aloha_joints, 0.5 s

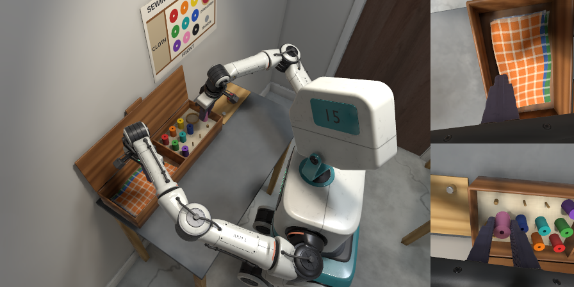R joints 115 46 -98 99 -85 92 -111, 515 -245 137, 24 -8 -97, 30 95 0, 27. L joints 104 8 -89 45 99 -102 -65, 591 95 132, 0 0 -100, 97 -24 0, 0. Torso joints 204. Base. Camera 200 529 1107, 19 -55 -81, -94 -34 1
[1.822, 0.132, -1.561, 0.790, 1.720, -1.778, -1.135, 0.00, 2.010, 0.801, -1.717, 1.728, -1.487, 1.608, -1.934, 0.21, 0.204, 0.000, 0.000, 0.000]

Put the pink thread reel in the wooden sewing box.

[1.822, 0.132, -1.560, 0.790, 1.720, -1.777, -1.135, 0.00, 1.975, 0.606, -1.685, 1.649, -1.480, 1.591, -1.865, 0.19, 0.204, 0.000, 0.000, 0.000]
